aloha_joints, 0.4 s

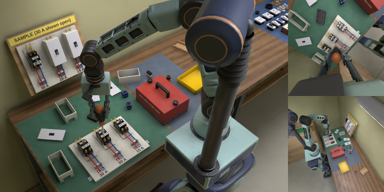R joints -46 13 -1 113 0 54 83, 320 301 1025, 0 0 -100, -61 -79 0, 32. Torso joints 365. Base. Camera -399 664 1920, 55 -44 -71, -62 -79 1
[-0.811, 0.228, -0.009, 1.969, 0.004, 0.946, 1.452, 0.23, 0.365, 0.000, 0.000, 0.000]

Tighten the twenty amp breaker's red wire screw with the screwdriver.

[-0.690, 0.221, 0.125, 1.982, -0.037, 0.945, 0.530, 0.00, 0.365, 0.000, 0.000, 0.000]
